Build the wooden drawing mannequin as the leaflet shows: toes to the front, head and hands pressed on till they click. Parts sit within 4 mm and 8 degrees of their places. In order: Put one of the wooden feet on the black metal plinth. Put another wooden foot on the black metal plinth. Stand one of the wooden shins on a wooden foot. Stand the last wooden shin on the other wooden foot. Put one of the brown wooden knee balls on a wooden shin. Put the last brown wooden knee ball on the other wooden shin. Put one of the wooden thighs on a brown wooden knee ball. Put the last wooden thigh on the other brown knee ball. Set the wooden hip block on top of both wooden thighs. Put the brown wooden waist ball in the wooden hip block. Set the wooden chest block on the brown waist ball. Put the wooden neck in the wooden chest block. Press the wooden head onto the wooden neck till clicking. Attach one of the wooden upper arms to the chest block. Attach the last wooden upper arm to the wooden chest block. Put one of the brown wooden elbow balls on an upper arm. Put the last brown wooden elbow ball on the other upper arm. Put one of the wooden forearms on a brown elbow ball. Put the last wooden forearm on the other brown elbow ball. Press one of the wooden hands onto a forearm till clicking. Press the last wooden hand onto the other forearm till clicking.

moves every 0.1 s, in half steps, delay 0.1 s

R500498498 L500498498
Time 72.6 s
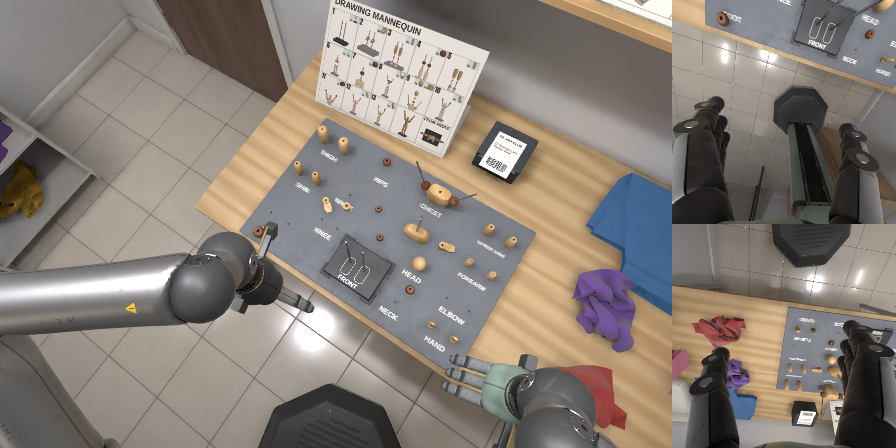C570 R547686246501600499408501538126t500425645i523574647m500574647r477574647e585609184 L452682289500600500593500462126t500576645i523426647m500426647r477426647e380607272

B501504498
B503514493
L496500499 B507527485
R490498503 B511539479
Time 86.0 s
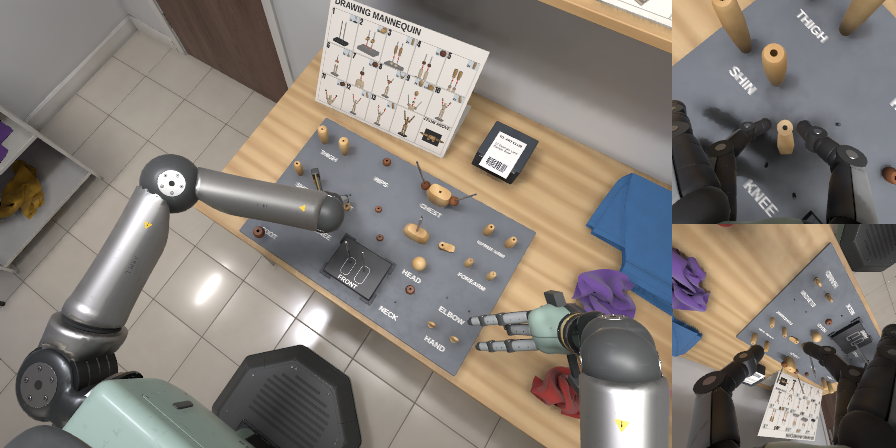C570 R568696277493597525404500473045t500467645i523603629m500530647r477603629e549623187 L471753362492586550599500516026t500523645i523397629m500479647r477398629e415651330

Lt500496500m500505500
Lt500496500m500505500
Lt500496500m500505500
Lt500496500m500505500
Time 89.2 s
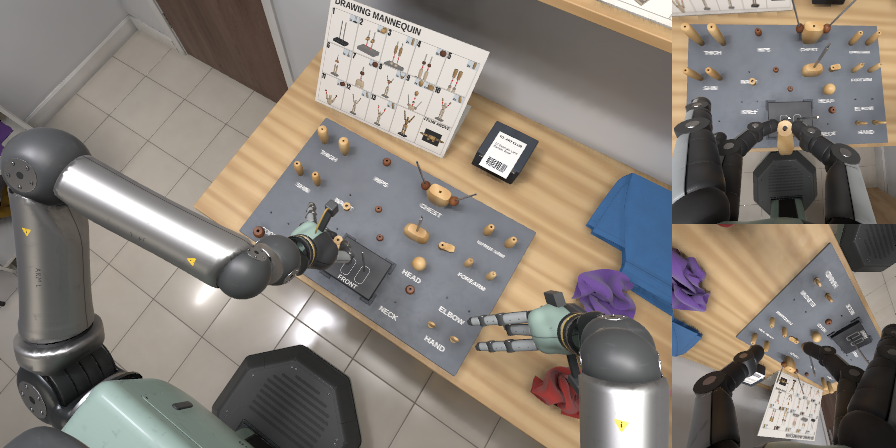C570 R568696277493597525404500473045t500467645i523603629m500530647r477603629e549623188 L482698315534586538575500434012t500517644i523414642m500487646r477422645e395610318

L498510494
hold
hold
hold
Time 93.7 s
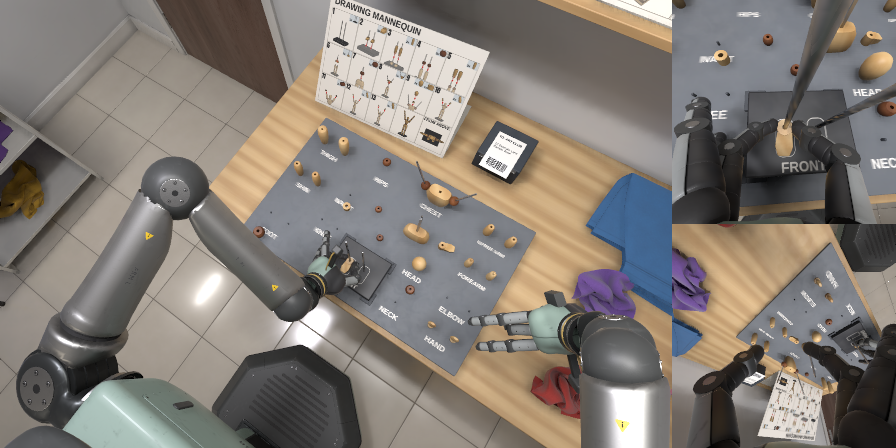C570 R568696277493597525404500473045t500467645i523603629m500530647r477603629e549623187 L485749318544573551575500434013t500517644i523414642m500487647r477422645e422641323

hold
L497500499500494500500
L497500499500488500500
L497500499500488500500
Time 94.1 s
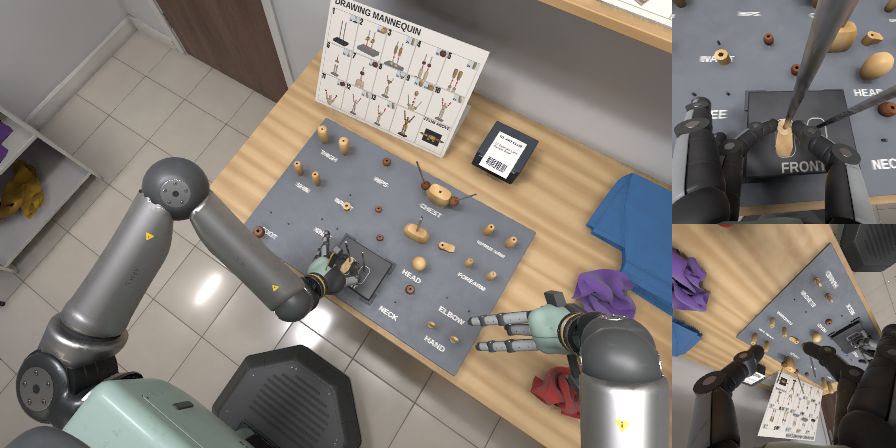C570 R568696277493597525404500473045t500467645i523603629m500530647r477603629e549623187 L485749318544573552576500435013t500517644i523414642m500487647r477422645e423641322

L497502499500490500500
L497504499
L497506499
L497498499
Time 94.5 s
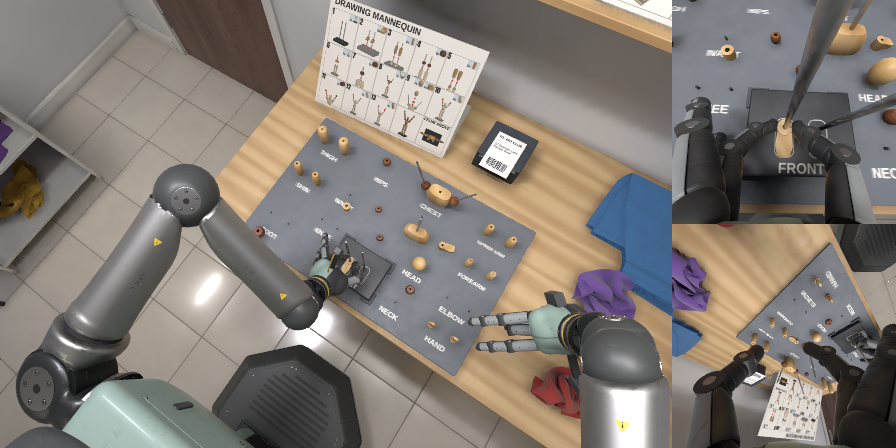C570 R568696277493597525404500473045t500467645i523603629m500530647r477603629e549623187 L485749318540573555581500441013t500517644i523414642m500487647r477422645e426643320

hold
hold
hold
hold
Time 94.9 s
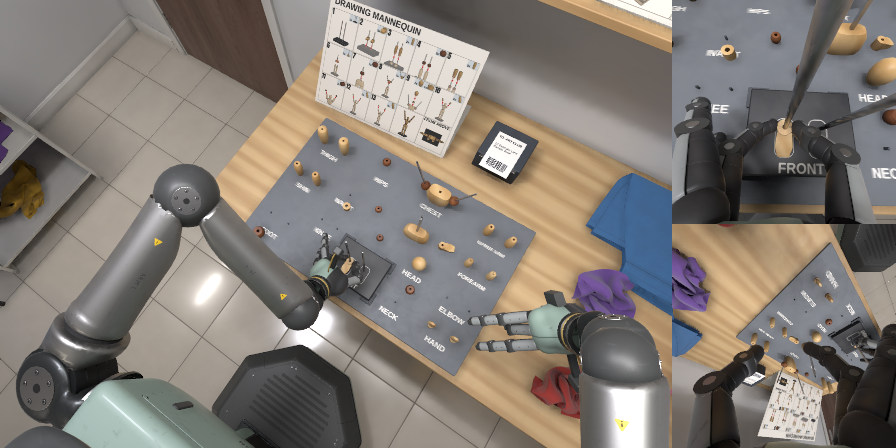C570 R568696277493597525404500473045t500467645i523603629m500530647r477603629e549623188 L485749318540573555581500441013t500517644i523414642m500487647r477422645e426643320

Lt500491497
Lt500495498m500508497
Lt500499500m500501500
Lt500501500m500499500
hold
Lt500501500m500499500
hold
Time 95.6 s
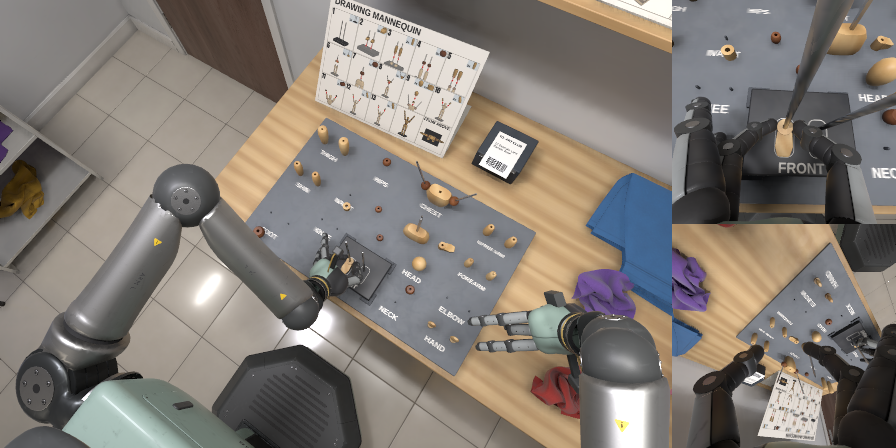C570 R568696277493597525404500473045t500467645i523603629m500530647r477603629e549623187 L485749318540573555581500441017t500519645i523414642m500485647r477422645e426643320

Lt500504500m500495500
Lt500506500i500492495m500494500r500488494
L497498499i500491494r500486492
Lt500502500i500492494r500486492
Li500493495r500487491
